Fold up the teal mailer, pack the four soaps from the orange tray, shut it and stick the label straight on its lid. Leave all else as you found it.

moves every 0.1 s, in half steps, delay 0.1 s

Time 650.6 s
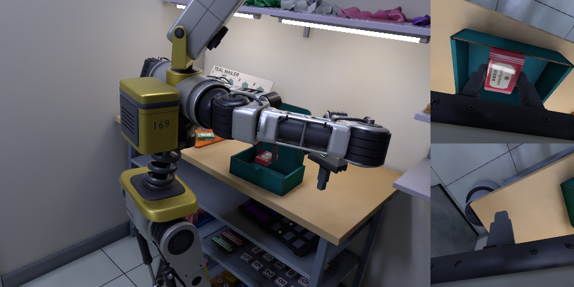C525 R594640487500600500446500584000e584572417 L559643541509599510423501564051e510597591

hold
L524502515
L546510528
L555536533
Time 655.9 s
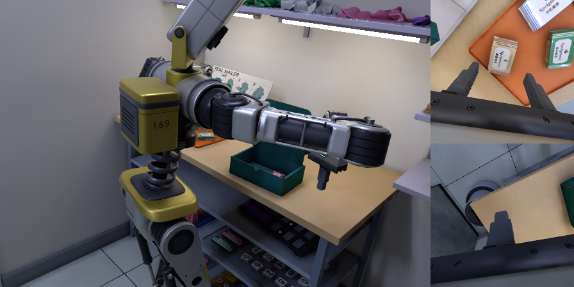C525 R594640487500600500446500584000e584572417 L496650670500600500483500401076e449587616

L504542501
L506556501
L506558501
L502552500
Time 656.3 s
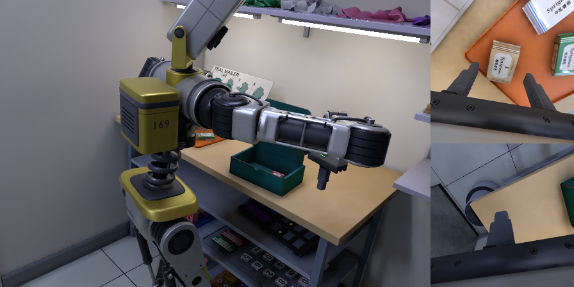C525 R594640487500600500446500584000e584572417 L497659670500600500483500401076e451590615

L502542500
L500524500
L500508500
hold
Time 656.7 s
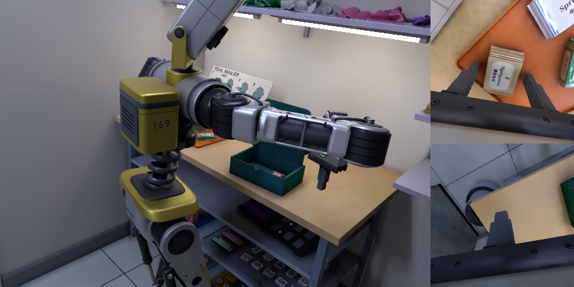C525 R594640487500600500446500584000e584572417 L497667670500600500483500401076e454594615

L500500500500500500494
hold
L500500500500500500494
hold
